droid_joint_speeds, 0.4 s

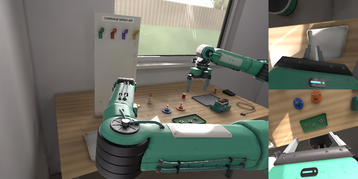R joints 99 5 -80 80 -83 102 -103, 572 86 1001, 0 0 -100, 0 -100 0, 110. L joints -49 96 48 106 94 -88 11, 477 537 867, -1 0 -100, 16 99 -1, 18. Torso joints 507. Camera -126 730 1326, 86 -33 -38, -33 -94 8

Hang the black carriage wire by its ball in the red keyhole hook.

[0.00, 0.00, 0.00, 0.00, 0.00, 0.00, 0.00, 0.00, -0.20, 0.75, -0.39, -0.29, 0.37, 0.70, -0.26, 0.83, 0.002]
